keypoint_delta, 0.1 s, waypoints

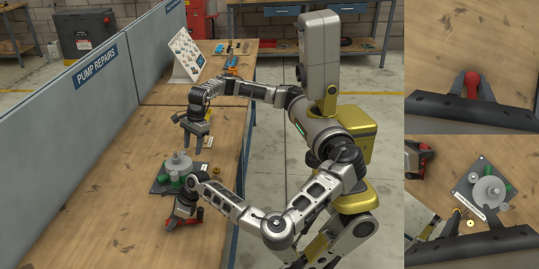R -93 713 1096, -19 98 -8, -69 -7 72, 52. L -177 858 856, -53 85 0, 4 3 100, 31. Base. Camera 1725, -4 51 86, 100 8 0

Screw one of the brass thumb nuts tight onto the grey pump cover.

R532511481526503521509505484 L500499500501500490501501509 B500500500
